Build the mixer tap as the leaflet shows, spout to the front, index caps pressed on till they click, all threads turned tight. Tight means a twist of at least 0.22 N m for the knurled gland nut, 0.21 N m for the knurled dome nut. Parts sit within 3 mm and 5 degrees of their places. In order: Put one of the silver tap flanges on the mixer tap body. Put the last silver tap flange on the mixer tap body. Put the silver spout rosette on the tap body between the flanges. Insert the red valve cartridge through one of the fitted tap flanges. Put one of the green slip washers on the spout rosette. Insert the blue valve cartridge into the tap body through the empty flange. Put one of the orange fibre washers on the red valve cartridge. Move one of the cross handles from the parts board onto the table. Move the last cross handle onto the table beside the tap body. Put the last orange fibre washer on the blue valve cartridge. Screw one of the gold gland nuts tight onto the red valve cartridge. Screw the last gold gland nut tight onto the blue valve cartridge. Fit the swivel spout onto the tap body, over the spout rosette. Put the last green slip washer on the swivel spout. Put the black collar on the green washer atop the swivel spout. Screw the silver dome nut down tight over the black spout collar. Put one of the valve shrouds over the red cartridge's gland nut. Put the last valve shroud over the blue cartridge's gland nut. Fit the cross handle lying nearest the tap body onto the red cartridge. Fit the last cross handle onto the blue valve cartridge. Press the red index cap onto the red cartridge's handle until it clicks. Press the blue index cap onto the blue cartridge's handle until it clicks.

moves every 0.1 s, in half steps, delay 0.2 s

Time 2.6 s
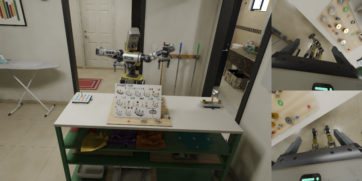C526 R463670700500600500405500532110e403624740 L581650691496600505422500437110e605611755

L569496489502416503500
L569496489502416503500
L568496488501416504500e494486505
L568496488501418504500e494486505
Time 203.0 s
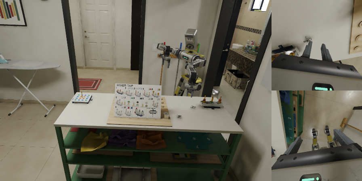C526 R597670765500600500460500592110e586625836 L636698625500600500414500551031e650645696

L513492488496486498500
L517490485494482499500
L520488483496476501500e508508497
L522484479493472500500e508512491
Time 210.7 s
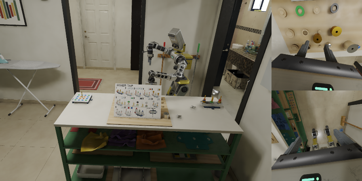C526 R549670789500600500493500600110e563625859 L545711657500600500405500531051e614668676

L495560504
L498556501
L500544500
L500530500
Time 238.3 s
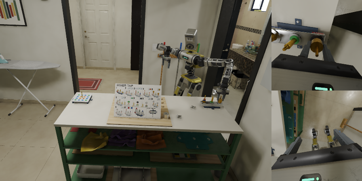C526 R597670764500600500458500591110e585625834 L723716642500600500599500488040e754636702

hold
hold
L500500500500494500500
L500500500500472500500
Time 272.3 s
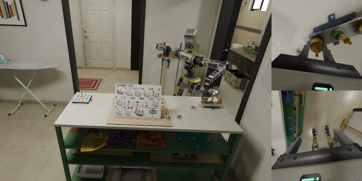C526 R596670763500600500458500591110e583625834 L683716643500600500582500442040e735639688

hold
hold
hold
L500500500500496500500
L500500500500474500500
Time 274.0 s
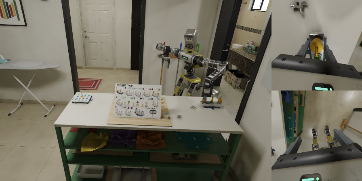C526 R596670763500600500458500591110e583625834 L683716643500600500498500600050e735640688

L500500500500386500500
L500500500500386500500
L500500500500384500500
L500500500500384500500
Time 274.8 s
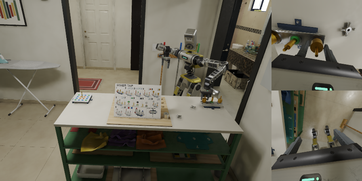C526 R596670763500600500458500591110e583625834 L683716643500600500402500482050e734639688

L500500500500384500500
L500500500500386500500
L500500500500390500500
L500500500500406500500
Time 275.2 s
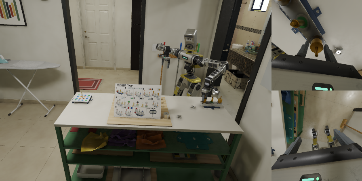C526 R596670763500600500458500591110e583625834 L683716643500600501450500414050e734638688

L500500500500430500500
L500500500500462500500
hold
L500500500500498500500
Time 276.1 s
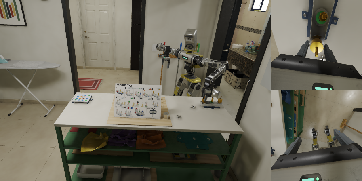C526 R596670763500600500458500591110e583625834 L683716643500600501491501400040e734638688

hold
L500500500500506500500
L500500500500528500500
L500500500498554501490
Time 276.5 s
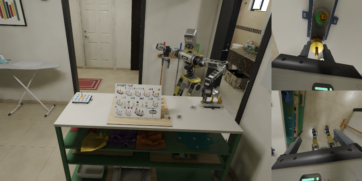C526 R596670763500600500458500591110e583625834 L683716643500600501487501401040e734638688

L500500500498582501500
L500500500500602500500
L500500500500612500500
L500500500500616500500e503508500
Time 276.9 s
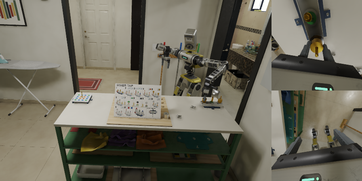C526 R596670763500600500458500591110e583625834 L683716643500600501437500422040e734638688

L500500500500616500500
L500500500498614501500
L500500500498614501500
L500500500500616500500
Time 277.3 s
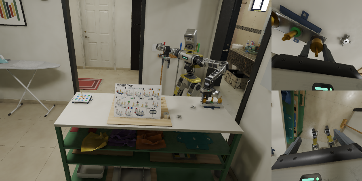C526 R596670763500600500458500591110e583625834 L683716643500600500400500497040e734639688

L500500500500616500500
L500500500500614500500
L500500500500614500500
L500500500500616500500
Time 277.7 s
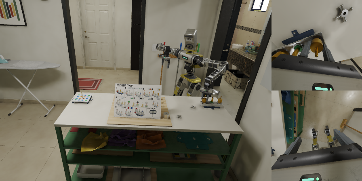C526 R596670763500600500458500591110e583625834 L683716643500600500433500574040e735639688

L500500500500616500500
L500500500500614500500
L500500500500614500500
L500500500500616500500
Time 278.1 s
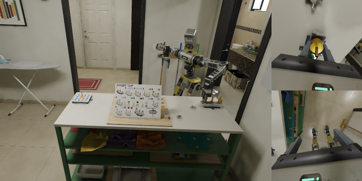C526 R596670763500600500458500591110e583625834 L683716643500600500512500599040e735639688

L500500500500616500500
L500500500500614500500
L500500500500614500500
L500500500500616500500
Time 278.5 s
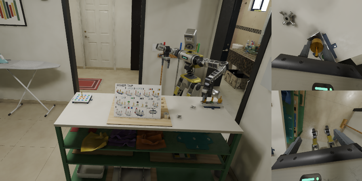C526 R596670763500600500458500591110e583625834 L683716643500600500583500555040e735639688

L500500500500616500500
L500500500500612500500
L500500500500594500500
L500500500500570500500
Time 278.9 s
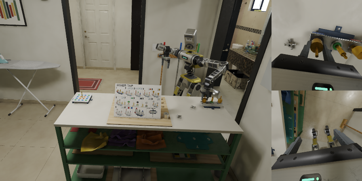C526 R596670763500600500458500591110e583625834 L683716643500600500596500473040e735639688

L500500500500538500500
hold
L500500500500502500500
hold
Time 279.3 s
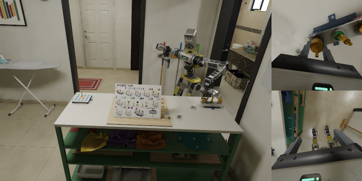C526 R596670763500600500458500591110e583625834 L683716643500600500582500443040e735639688

L500500500500500500510
hold
L500500500500496500500
L500500500500474500500
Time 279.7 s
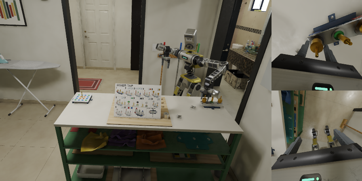C526 R596670763500600500458500591110e583625834 L683716643500600500582500443050e735639688

L500500500500446500500e503506500
L500498500500418500500
L500500500500398500500
L500500500500390500500
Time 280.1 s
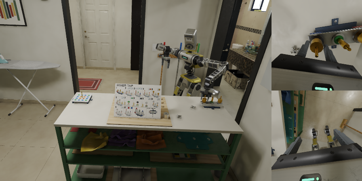C526 R596670763500600500458500591110e583625834 L683716643500600500599500487050e735640688

L500500500500388500500
L500500500500388500500
L500500500500388500500
L500500500500386500500
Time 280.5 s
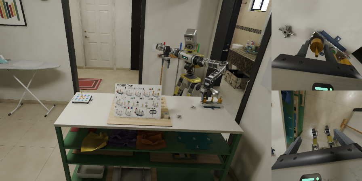C526 R596670763500600500458500591110e583625834 L683716643500600500582500557050e735639688

L500500500500386500500
L500500500500388500500
L500500500500388500500
L500500500500386500500
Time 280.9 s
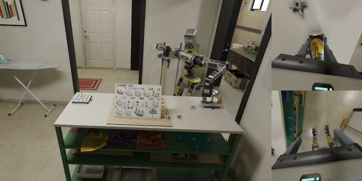C526 R596670763500600500458500591110e583625834 L683716643500600500512500599050e735639688

L500500500500386500500
L500500500500388500500
L500500500501388502500
L500500500501388502500
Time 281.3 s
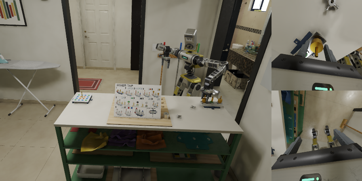C526 R596670763500600500458500591110e583625834 L683716643501600500433501574050e734639688

L500500500500386500500e503508500
L500500500500386500500
L500500500500388500500
L500500500500388500500
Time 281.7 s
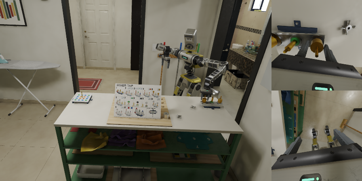C526 R596670763500600500458500591110e583626834 L683716643500600500401500488050e735639688

L500500500500390500500
L500500500500408500500
L500500500500432500500
L500500500500462500500
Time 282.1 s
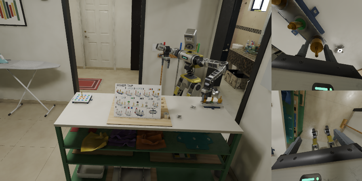C526 R596670763500600500458500591110e583625834 L683716643500600500435500424050e734639688

hold
hold
L500500500500500500482
hold
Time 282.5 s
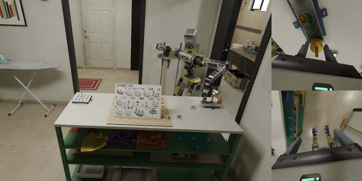C526 R596670763500600500458500591110e583625834 L683716643500600500443500418050e734639688

hold
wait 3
L500500500500524500500
L500500500500552500500
L500500500500576500500
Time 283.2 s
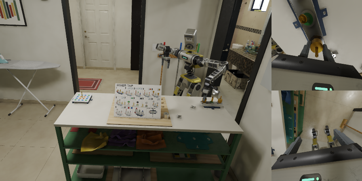C526 R596670763500600500458500591110e583625834 L683716643500600500442500419040e734639688

L500500500500592500500
L500500500500598500500
L500500500500600500500
L500500500500602500500
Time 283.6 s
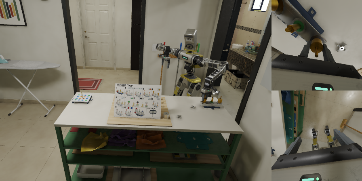C526 R596670763500600500458500591110e583625834 L683716643500600500406500466040e734639688

L500500500500602500500
L500500500500602500500
L500500500500602500500
L500500500500602500500
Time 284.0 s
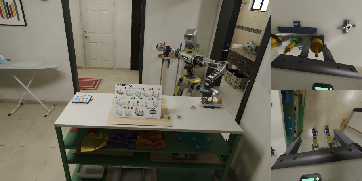C526 R596670763500600500458500591110e583625834 L683716643500600500413500549040e734639688

L500500500500598500500
L500500500500582500500
L500500500500564500500
L500500500500546500500
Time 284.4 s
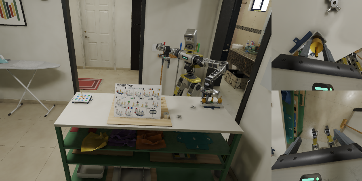C526 R596670763500600500458500591110e583625834 L683716643500600500465500594040e735639688

L500500500500534500500
L500500500500528500500
L500500500500528500500
L500500500500528500500
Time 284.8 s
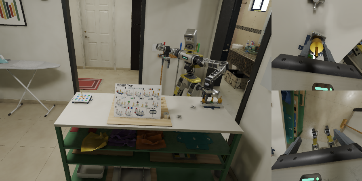C526 R596670763500600500458500591110e583625834 L683716643500600500493500600040e735639688

L500500500500528500500
L500500500500528500500
L500500500500526500500
L500500500500526500500
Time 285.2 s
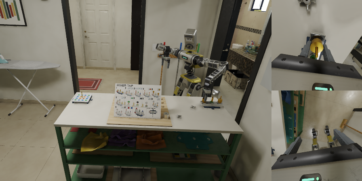C526 R596670763500600500458500591110e583625834 L683716643500600500515500599040e735639688

L500500500500528500500
L500500500500528500500
L500500500500528500500
L500500500500528500500
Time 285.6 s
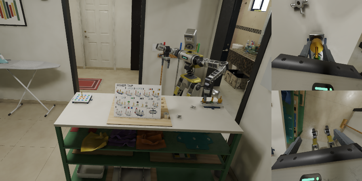C526 R596670763500600500458500591110e583625834 L683716643500600500535500594040e735639688

L500500500500526500500
L500500500500520500490
L500500500500514500500
L500500500500512500500
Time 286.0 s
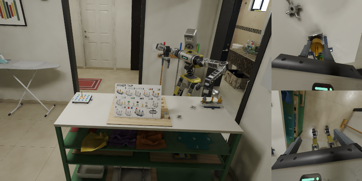C526 R595670763500600500458500591110e583625834 L683716643500600500550500587040e735639688

L500500500500512500500
L500500500500500500500
hold
hold
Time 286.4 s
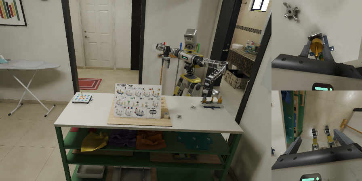C526 R596670763500600500458500591110e583625834 L683716643500600500555500583040e735639688

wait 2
L500500500500504500500
L500500500500510500500
L500500500500518500500
L500500500500518500500
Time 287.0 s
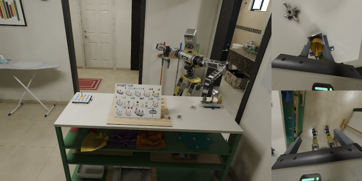C526 R596670763500600500458500591110e583625834 L683716643500600500556500583040e735639688

L500500500500514500500
hold
hold
L500500500500504500510
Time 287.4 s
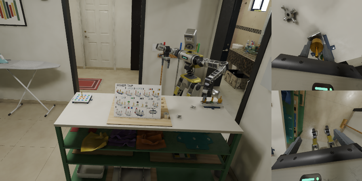C526 R596670763500600500458500591110e583625834 L683716643500600500562500579040e735639688

hold
hold
hold
hold
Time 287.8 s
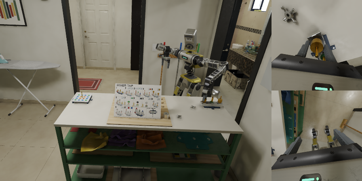C526 R596670763500600500458500591110e583625834 L683716643500600500563500578050e735639688

hold
L500480500
L500458500
L500436500
L500428500
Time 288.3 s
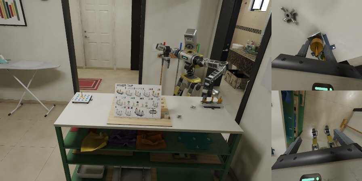C526 R596670763500600500458500591110e583625834 L683712643500600500563500577050e735638688

L500438500
L500456500
L500478500
L500494500
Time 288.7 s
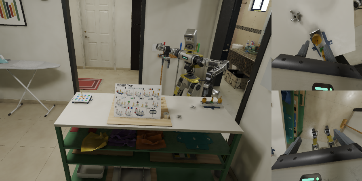C526 R596670763500600500458500591110e583625834 L683699643500600500563500577050e737636690

hold
hold
B502500498
B509500491
B519500481
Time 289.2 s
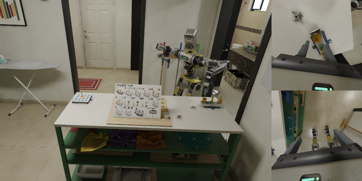C526 R596670763500600500458500591110e583625834 L683698643500600500563500578050e737636690

B529499471
L494500499 B538499463
B546498455
R498500501 L497500500 B554497448
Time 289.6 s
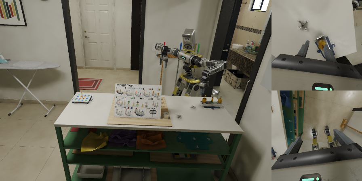C526 R582670766500600500465500594110e575625837 L658698639500600500569500572050e716636681

R497502502 B559497441
L496500501500502500500 B563497437
B566496434
B568495433
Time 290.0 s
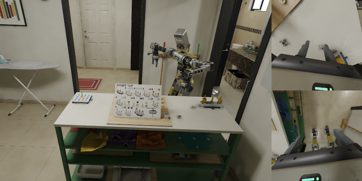C526 R556670775500600500480500598110e558626848 L613698637500600500579500561050e670636669

B568495433
B566496434
B563497437
B558497442
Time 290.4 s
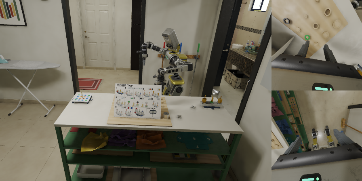C526 R520670795500600500503500600110e540626863 L544698648500600500591500540050e614636666

B553497448
B546498454
B538499462
L503500498 B529499471
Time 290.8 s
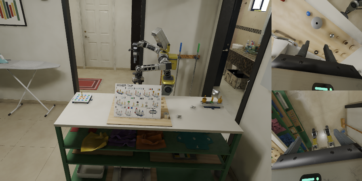C526 R500670812500600500517500599110e529626878 L502698663500600500596500526050e569636671

R503498498 B520499480
L504498499 B510500490
L505500496500498500500
R502498496 L505500496
